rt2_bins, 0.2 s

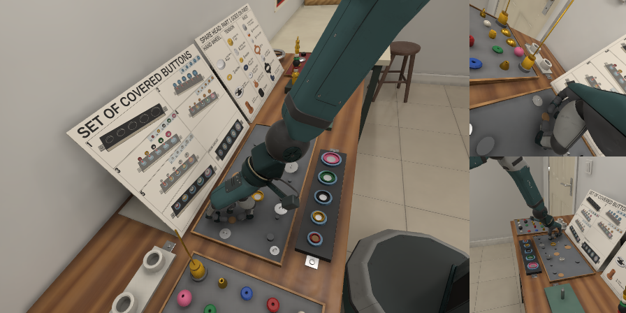R 495 466 4, 3 3 -100, 70 71 4, 9, tips 17 30 106, 18 64 108, 6 43 74. Camera 253 643 474, 55 -49 -68, -74 -67 -12

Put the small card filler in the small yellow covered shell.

0 128 128 128 128 128 128 250 128 130 128 128 126 128 128 128 128
